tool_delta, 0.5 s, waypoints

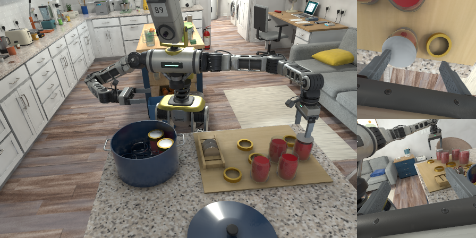R -197 534 1097, 100 0 -9, -9 -1 -100, 103. L 484 616 867, 1 100 -1, 1 1 100, 91. Base. Camera 1664, -3 53 85, 100 7 0

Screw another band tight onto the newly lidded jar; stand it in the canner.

R500500500500500500500 L503548499499501395500 B500500500
